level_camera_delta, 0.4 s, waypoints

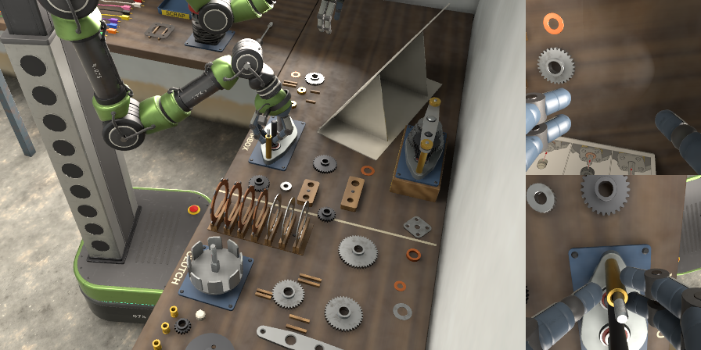R 8 948 1042, -8 100 1, -96 -8 27, 15, tips 0 -17 145, 12 14 146, -12 16 147. L 201 885 1494, 0 100 0, 50 0 87, 67, tips 0 43 145, 12 -42 147, -12 -42 147. Base. Camera 1863, -1 72 69, 100 1 0

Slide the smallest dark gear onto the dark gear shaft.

R498447496500501500521t500491501i500513500m500511500 L500500500500500500501t500501500i500500500m500500500 B500500500
